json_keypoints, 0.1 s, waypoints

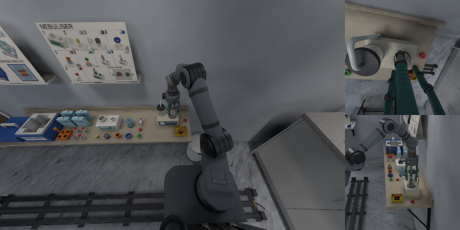R 600 149 129, 0 0 -100, 77 -64 0, 66. Camera 16 167 840, 61 -2 -79, -3 -100 0
{"arm": {"points": [599.8, 148.9, 249.1, 567.2, 176.3, 129.1, 633.2, 121.8, 129.2]}}

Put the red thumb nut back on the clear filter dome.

{"arm": {"points": [599.8, 148.9, 269.1, 566.8, 175.9, 149.1, 633.5, 122.2, 149.2]}}
